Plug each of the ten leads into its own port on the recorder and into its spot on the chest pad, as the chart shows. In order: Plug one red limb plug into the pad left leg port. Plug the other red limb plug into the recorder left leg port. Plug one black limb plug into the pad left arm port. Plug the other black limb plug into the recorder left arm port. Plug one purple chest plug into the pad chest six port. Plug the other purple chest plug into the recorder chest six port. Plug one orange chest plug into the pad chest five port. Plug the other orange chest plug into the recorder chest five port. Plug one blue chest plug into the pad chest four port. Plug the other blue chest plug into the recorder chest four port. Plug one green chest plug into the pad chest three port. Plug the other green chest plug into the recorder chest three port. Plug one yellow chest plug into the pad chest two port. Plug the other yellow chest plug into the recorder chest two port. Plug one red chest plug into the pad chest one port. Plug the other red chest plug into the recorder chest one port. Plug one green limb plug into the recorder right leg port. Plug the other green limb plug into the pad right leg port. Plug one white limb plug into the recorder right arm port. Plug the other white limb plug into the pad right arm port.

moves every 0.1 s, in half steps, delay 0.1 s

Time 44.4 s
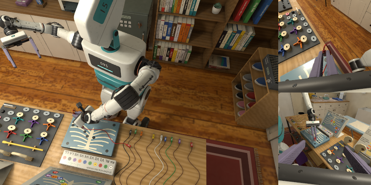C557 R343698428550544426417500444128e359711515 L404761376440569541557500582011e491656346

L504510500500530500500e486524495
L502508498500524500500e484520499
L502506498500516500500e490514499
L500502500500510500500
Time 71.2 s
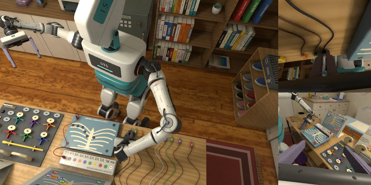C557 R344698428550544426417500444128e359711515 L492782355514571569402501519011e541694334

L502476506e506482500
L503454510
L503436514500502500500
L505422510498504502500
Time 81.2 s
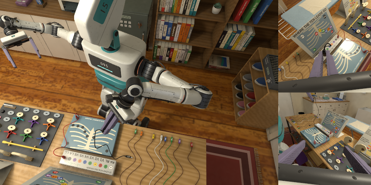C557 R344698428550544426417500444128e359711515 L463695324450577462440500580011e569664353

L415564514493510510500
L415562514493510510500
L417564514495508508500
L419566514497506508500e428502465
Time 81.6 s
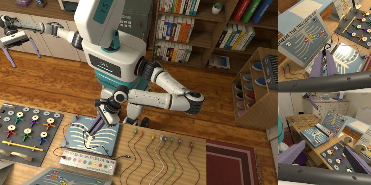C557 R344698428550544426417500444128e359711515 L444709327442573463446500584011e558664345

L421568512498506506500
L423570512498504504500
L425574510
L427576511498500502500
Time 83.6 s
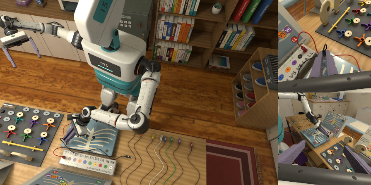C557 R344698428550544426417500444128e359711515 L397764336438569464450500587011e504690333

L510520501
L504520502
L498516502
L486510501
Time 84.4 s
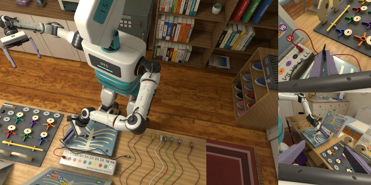C557 R344698428550544426417500444128e359711515 L393769336437569464450500587011e501695334

L486492501
L496482500
L506476498
L518482495
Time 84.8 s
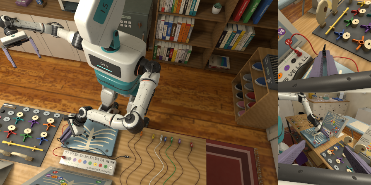C557 R344698428550544426417500444128e359711515 L390766336437569464450500587011e498693335

L527490494
L525494494
L518496497
L510498499
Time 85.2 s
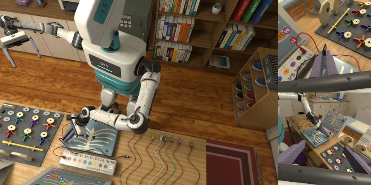C557 R344698428550544426417500444128e359711515 L395764335437569464450500587011e503691333

hold
hold
L502506498
L504510498
L504516498500500502500e502510500
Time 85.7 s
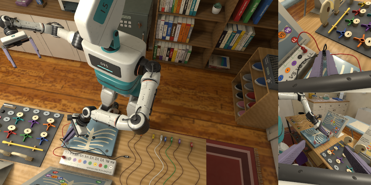C557 R344698428550544426417500444128e359711515 L396764335437569464450500587011e504691333

L504518498e502510500
L502518498e498512502
L498516498e496510502
L496514498
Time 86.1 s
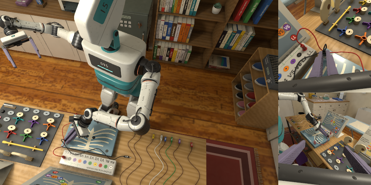C557 R344698428550544426417500444128e359711515 L397768335437568464450500587011e504694333

L496514498
L496514498
L498520498
L500526498
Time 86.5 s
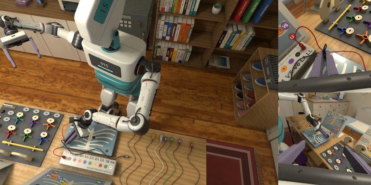C557 R344698428550544426417500444128e359711515 L396770335436568464450499587011e504695333

L500526500
L500528498
L500526498
hold
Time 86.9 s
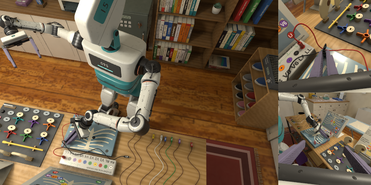C557 R344698428550544426417500444128e359711515 L396773335436567463450500587011e504698334

hold
L500510498
L500498498
L500496500e494484500
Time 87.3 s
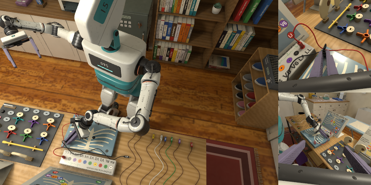C557 R344698428550544426417500444128e359711515 L396773335436568464450499587011e504698334

Le496488500
L500496500498500500500
hold
hold
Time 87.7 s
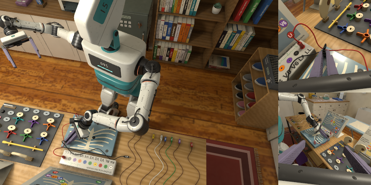C557 R344698428550544426417500444128e359711515 L396773335437568464450500587011e503697334

L500498500
L500502500500500500510
L500502500500500500509
hold
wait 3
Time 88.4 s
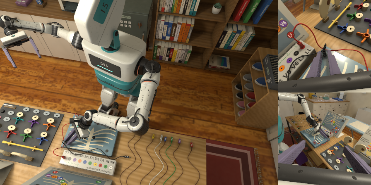C557 R344698428550544426417500444128e359711515 L396773335437568464450500587020e503697334

L500502500
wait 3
L504496502
L510490505
L516482507
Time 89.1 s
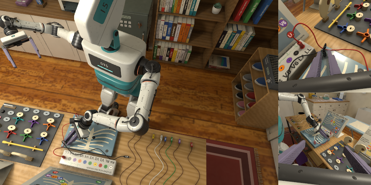C557 R344698428550544426417500444128e359711515 L397773335437568464450500587020e503697334

L521476512
L527468516
L529462518
L529452516e527468494
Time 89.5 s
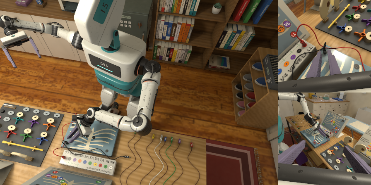C557 R344698428550544426417500444128e359711515 L401767337437568464450500587020e507694333

Re500500500 L525442514e524456496
L521426512e524448498
L519416507e524438502
L524424504504502496500e528432506
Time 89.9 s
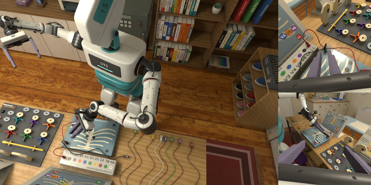C557 R344698428550544426417500444128e359711515 L407754340436568464450500587020e513685332

L530440498507504490500e536440507
L541466491509508483500
L551488488512512477500
L559502482512512473500
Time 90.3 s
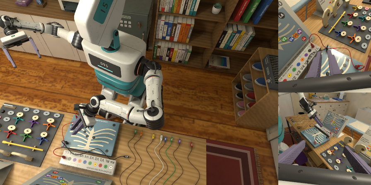C557 R344698428550544426417500444128e359711515 L414741340440574469453499588020e521672333

L564508481512512469500
L566512481514514469500
L566512481512514469500
L568512481512514469500e514490505
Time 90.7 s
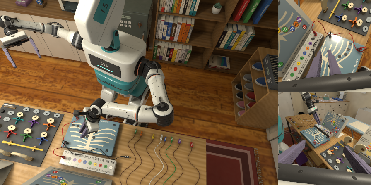C557 R344698428550544426417500444128e359711515 L427742336455588482462500592020e530668335

L568510481510514469500
L566510481511514467500
L566514481509514467500
L566518479509514467500
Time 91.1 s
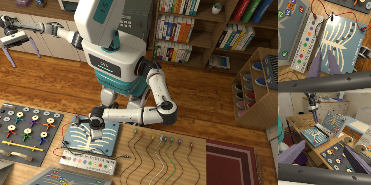C557 R344698428550544426417500444128e359711515 L442745332476597493472500596020e532666335

L566522479507514466500
L566524479507514466500
L564524479505514466500
L564524479505514466500
